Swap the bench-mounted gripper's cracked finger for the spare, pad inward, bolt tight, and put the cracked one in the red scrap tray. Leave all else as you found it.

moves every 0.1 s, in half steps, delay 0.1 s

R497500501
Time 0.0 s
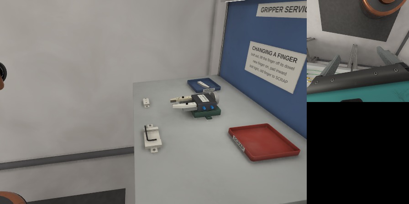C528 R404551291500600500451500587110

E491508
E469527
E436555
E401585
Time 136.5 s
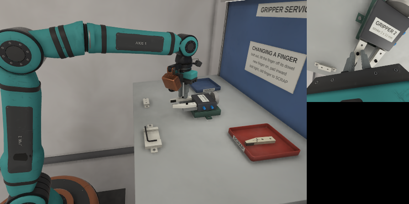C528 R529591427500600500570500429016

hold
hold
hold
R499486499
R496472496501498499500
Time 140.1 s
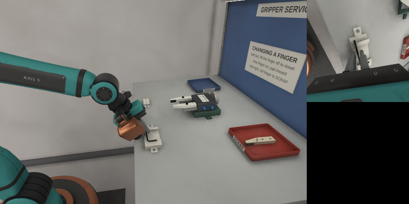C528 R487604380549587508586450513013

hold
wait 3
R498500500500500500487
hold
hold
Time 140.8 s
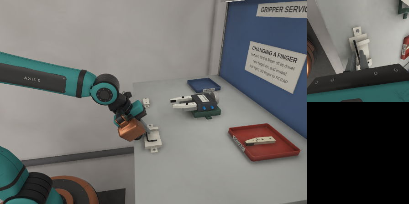C528 R487604379549587508586450513005

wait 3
R500488500
R502474502496496497500
R509460507491484495500
R516452515481468491500
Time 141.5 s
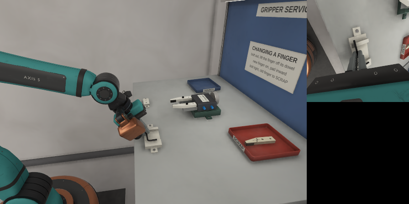C528 R487601380550587507585450514004

R528448523468448484500
R539448532458432479500
R548448538449420476500
R551452540443414475500
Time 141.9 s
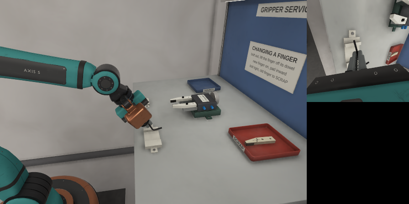C528 R492593383554584507573449546004

R553454542439412472500
R553458544437412471500
R553460544434414470500
R553464544431416470500
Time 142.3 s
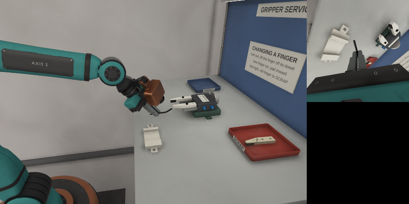C528 R501586390562578508533464588004

R554468542429418471500
R553468544427418471500
R553470545425420470500
R552474545422422471500
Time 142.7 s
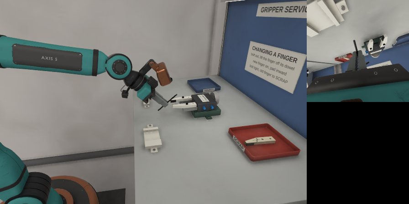C528 R510580397570571509486502599004

R552476543421426469500
R554478542419428470500
R553480543417430470500
R553482544416432470500
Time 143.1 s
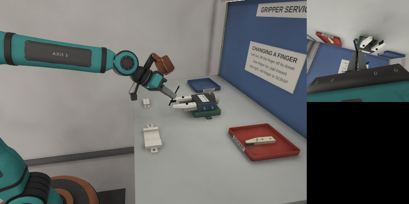C528 R519576404577563510452547574004

R551486542415436470500
R549494541416440470500
R543502538425448473500
R536510533437458477500
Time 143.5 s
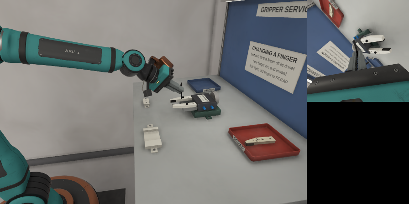C528 R527574411583555511444580524004

R524520522456472483500
R514528514472482490500
R506532506
R502530502
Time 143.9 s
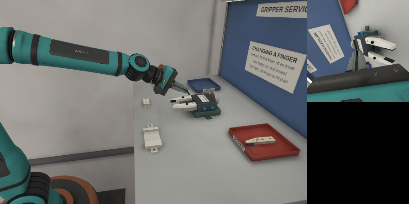C528 R531577415586550511450587495004

R498520500
hold
hold
hold
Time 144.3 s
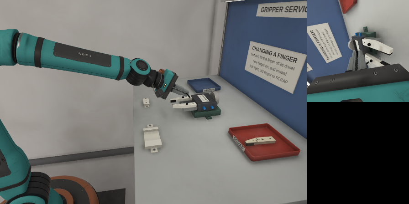C528 R532580415586550512451587493004

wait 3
R500506500
R500512500500498498500
R500516500
R498516500
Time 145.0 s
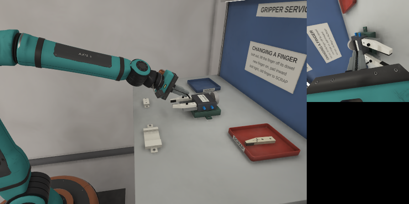C528 R532582415586549512451587493004

R496512497500502500500
R494506497500506500500
R494504499500510500500
R492502499500512500500
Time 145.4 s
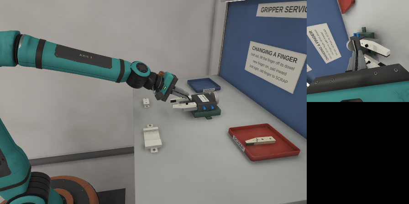C528 R531583415586549510451587494004

R492502499500514500500
R492502499500514500500
hold
hold
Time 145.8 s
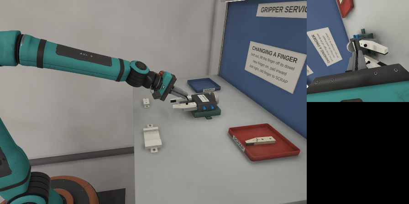C528 R531583415587549504451587498004

hold
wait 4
R496500498500506502500
R494502500500514504500
R488502500500526504500
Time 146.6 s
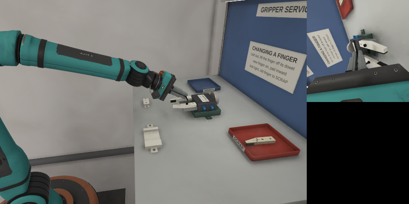C528 R530583415586550501450586499004

R482502500500534504500
R480502500500538502500
R478500501500540502500
R476500505502542500500
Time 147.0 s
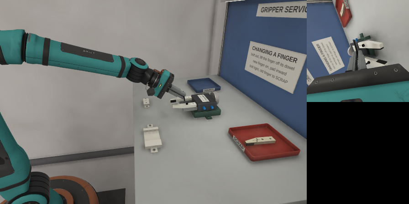C528 R528583415584551484450586509004

R477500506502542500500
R477500507502542500500
R478502509502542499500
R478502510503542501500
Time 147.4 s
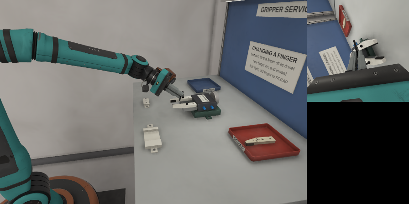C528 R525583415579551465453586520004

R477502512503542501500
R478502513503542501500
R478502515503542501500
R479502516503542501500
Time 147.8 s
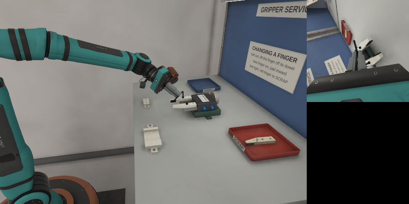C528 R522583416568551447459586530004

R480502520503540500500
R481502521502542499500
R482502522503542500500
R483502523503542500500
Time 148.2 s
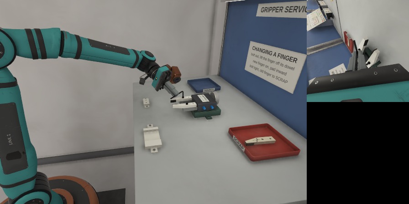C528 R520583418554550432467586538005

R485502524504540498500
R486502525504536498500
R489502524504530498500
hold
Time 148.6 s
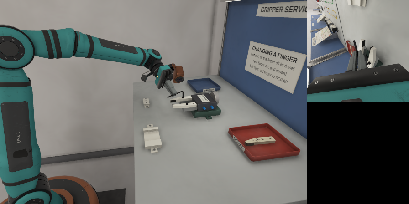C528 R518583420538550423476586544005

hold
hold
hold
R498502508504494497500
R502502505504488497500
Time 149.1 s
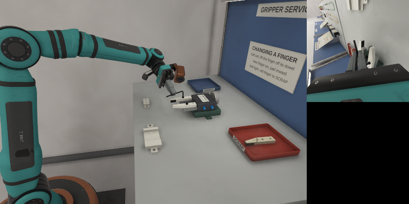C528 R518583420536550421478586545005

R504502502503482499500
R505502498503478499500
R507502495503476499500
R507502492503478499500
